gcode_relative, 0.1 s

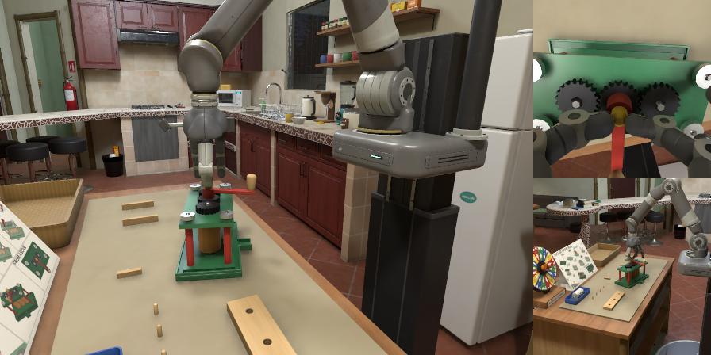R 512 -98 190, -1 -2 -100, -36 -93 3, 9, tips 0 -20 159, 30 95 176, 0 13 162, -30 95 176. Base. Camera 754 646 412, -46 -85 -26, -88 47 0

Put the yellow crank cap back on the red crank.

G91 G1 X0.0 Y0.0 Z0.0 A0.0 B0.0 C0.0 S15.6
M100 (thumb) 0.0 -2.2 0.1
M100 (middle) 0.0 2.0 0.1
